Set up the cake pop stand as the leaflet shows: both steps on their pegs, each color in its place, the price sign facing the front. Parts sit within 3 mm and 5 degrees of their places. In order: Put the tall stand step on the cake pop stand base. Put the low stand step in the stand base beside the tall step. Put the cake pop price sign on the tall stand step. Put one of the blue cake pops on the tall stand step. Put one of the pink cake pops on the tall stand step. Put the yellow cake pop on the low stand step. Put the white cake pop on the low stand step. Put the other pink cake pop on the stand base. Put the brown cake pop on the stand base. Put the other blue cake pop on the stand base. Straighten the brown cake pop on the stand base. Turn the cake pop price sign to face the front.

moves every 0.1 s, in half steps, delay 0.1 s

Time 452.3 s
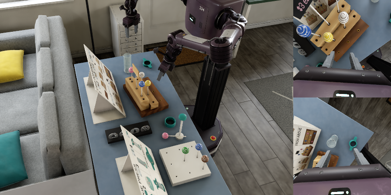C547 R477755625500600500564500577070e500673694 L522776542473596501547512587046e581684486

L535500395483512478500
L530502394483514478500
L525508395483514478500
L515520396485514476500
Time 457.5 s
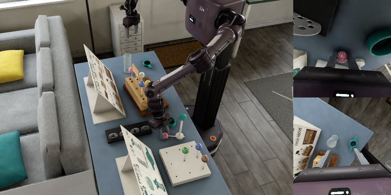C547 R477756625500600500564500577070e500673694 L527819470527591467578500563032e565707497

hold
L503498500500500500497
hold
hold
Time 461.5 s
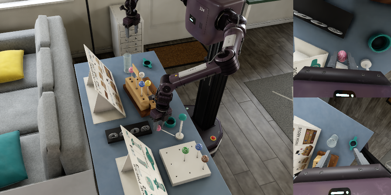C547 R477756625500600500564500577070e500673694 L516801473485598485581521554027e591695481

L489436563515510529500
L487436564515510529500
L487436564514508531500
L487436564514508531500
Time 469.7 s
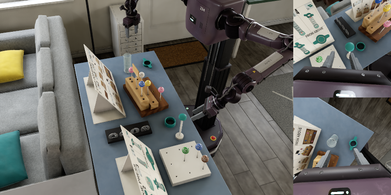C547 R477755625500600500564500577070e500673693 L558765460432573505526518595045e665687499

L539526408510470484500e470520475
L537530409510470484500
L537536412508468482500
L536536413507468483500
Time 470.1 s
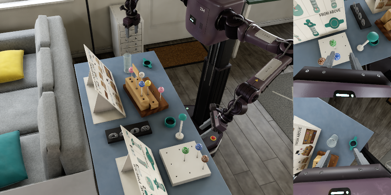C547 R477755625500600500564500577070e500674694 L566772439442581497505507600045e659690494

L535536419507472486500
L530532428507474486500
L522522449504480489500
L515512471502488493500
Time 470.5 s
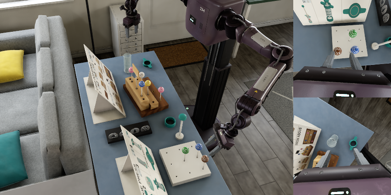C547 R477755625500600500564500577070e500673694 L573780422452587491485502599045e649694488

L509504489
hold
hold
hold
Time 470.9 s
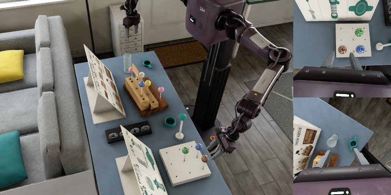C547 R477755625500600500564500577070e500674694 L574781419454588490481502598045e647695486

hold
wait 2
L500498506
hold
hold
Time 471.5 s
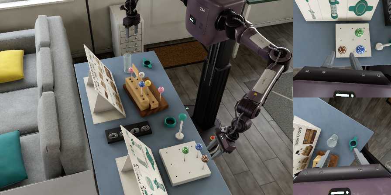C547 R477755625500600500564500577070e500673694 L574781419454588490481502598045e647695486

hold
L497504503
L493514501
L489526499498500501500
L486536499
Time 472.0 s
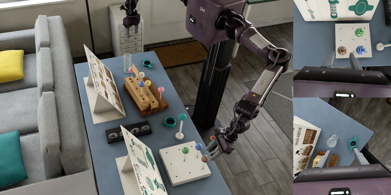C547 R477755625500600500564500577070e500673694 L573784419454588490481502598045e646696486

L480540499
L480538499
L483528499
L490516501
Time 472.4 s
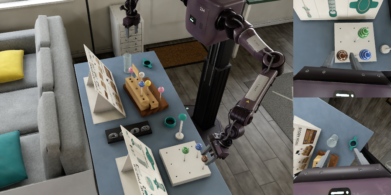C547 R477755625500600500564500577070e500673694 L569793418454588489482502598045e641699483

L497506503
hold
hold
L501496502500500500497
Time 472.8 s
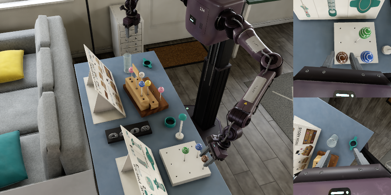C547 R477755625500600500564500577070e500674694 L568795418454588489481502598045e639700483

L500496503500500500496
hold
hold
L501498502500500500497
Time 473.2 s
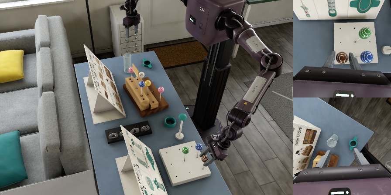C547 R477755625500600500564500577070e500673694 L568794418454588489481502598041e639700483

hold
L501498504500500500497
hold
L501496502498500501497
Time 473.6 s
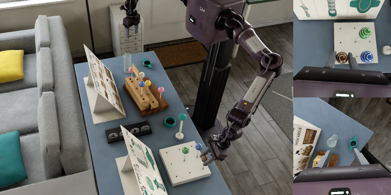C547 R477755625500600500564500577070e500674694 L568795418454588489481502598035e639700483

L501496502
hold
hold
L504490502503500503497
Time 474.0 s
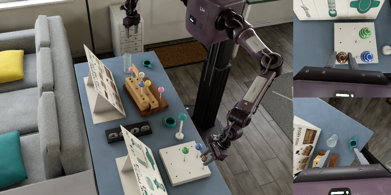C547 R477755625500600500564500577070e500674694 L568794418453588489481502598033e639700483

L507478502502500506496
L507458502501500504500
L508442506
L533442519500504500500
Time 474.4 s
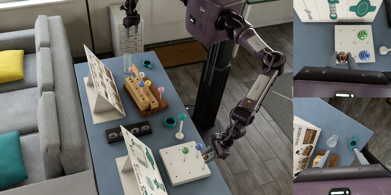C547 R477755625500600500564500577070e500674694 L569788417451587490481500598029e641699484

L556452539500508500500
L554460567500510500500
L535468592500512500500e565472541
L507480603500512500500
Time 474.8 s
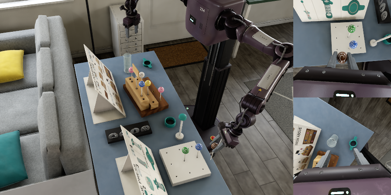C547 R478755625500600500564500577070e500674694 L579779428451587493487501599029e653692490

L480490605502512499500
L467500606502510499500
L462498602500510500500
L462498602502510499500
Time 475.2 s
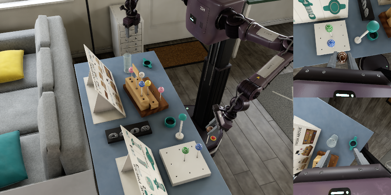C547 R477756625500600500564500577070e500673693 L574777451451587497495501600029e663688497

L463498604500510500500
L463498604500510500500
L462498602501508502500e495510497
L458498601501508502500
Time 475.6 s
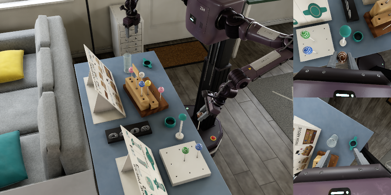C547 R477755625500600500564500577070e500673693 L566777473451587500502501600029e664687499

L458500601500510500500
L458500601500510500500
L457498599500510500500
L457498599501510502500
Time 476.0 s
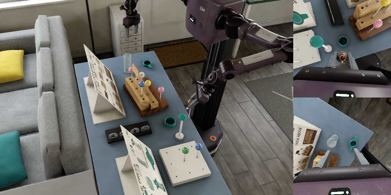C547 R477755625500600500564500577070e500673693 L556777495451587504509501600029e661689496

L457498599501510502500
L457498599500510500500
L455500598500510500500
L452500597501508502500
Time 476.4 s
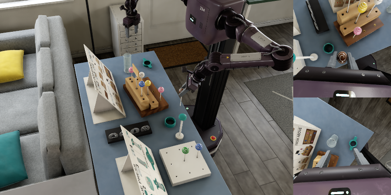C547 R477755625500600500564500577070e500673693 L546777517452587508517501599029e650694488

L450500594500508500500
L443502590500510500500e370540470
L435506584501510502500e364532484
L428510576500510500500
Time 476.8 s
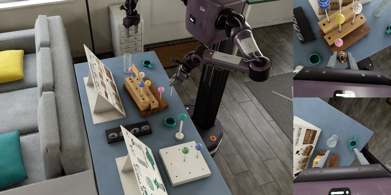C547 R477755625500600500564500577070e500673693 L534778537452587511523500597029e626703480

L423512570500510500500
L422512560501508502500
L430512548501508502500
L450508531
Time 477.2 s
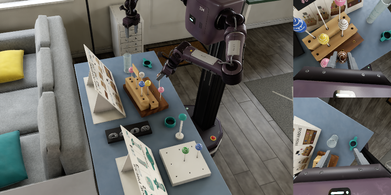C547 R477756625500600500564500577070e500673694 L516781551453587515530500595029e598710481

L469504516498504501500
L488500508
hold
L503498497501500502500
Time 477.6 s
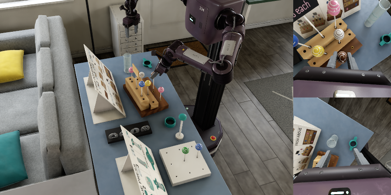C547 R477756625500600500564500577070e500673694 L510782555453587516532501595029e588712485

L503500497
hold
hold
L504508499
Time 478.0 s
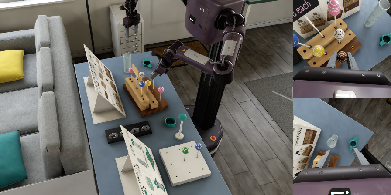C547 R477756625500600500564500577070e500673694 L510782555452586516532500595029e589713484

L509518498e504502499
L509526498
L503528497
L502530499
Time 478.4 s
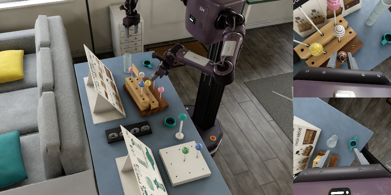C547 R477756625500600500564500577070e500673694 L511787554453587516533500595029e590713484

L498526501
L500524503
L503520500
L503510500
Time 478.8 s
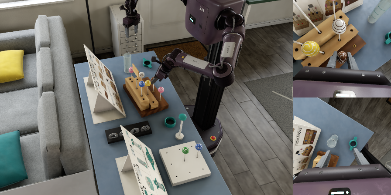C547 R477756625500600500564500577070e500673694 L510793555453587516533500595029e590717485

hold
hold
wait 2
L502500499502500499517
hold
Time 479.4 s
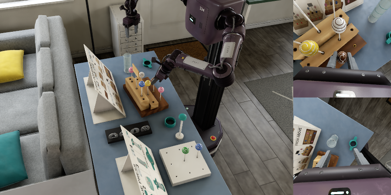C547 R477756625500600500564500577070e500673694 L510793555453587516533500595029e590717485

hold
hold
hold
hold
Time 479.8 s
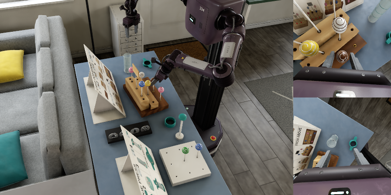C547 R477756625500600500564500577070e500673694 L510794554453587517532499595046e590717485

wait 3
L504498499
hold
L504500499
hold
hold
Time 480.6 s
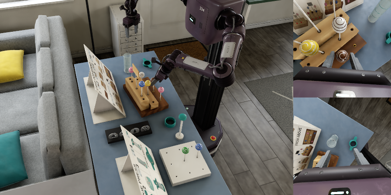C547 R477756625500600500564500577070e500673694 L510794554453587517533499595046e590717485

hold
L507488496
L516474494
L526456488
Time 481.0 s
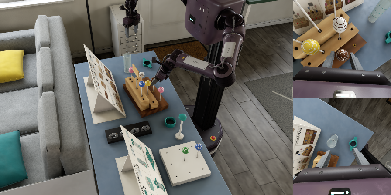C547 R477756625500600500564500577070e500673694 L511792554453587517532500595046e591717485

L536444477500498500500
L540438454500494500500e551458479
L541442435500492500500e566452482
L539444423499490498500
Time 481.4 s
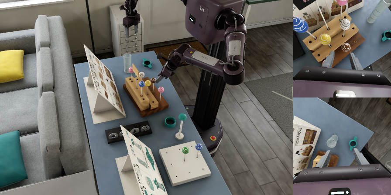C547 R477756625500600500564500577070e500673694 L518780546452587515530500596046e599710481

L539446420499488498500
L539446420499488498500
L539450420500490497500
L540456418500490497500
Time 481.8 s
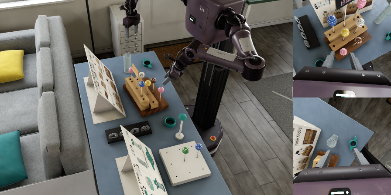C547 R477756625500600500564500577070e500673694 L527768529452587510521500598046e618701478

L543462415499488498500
L543470412499488498500
L543480409500490500500
L544492408500490500500
